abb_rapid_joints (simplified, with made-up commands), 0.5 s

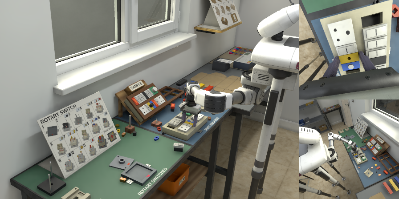R joints -80 100 97 139 89 78 36, 552 64 55, 0 0 -100, 100 -7 0, 60. Torso joints 663. Base. Camera -41 1643 971, 44 -80 -42, -87 -49 3
MoveAbsJ [-80.3,100.2,97.1,139.1,88.9,77.5,35.9], v10, fine, tool0;
g_MoveTo 59.5;
Set_torso [663.1];
Set_base [0.0,0.0,0.0];

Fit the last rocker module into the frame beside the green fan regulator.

MoveAbsJ [-80.8,100.7,95.5,138.9,86.6,78.2,36.7], v30, fine, tool0;
g_MoveTo 63.1;
Set_torso [663.9];
Set_base [-0.1,0.0,0.0];
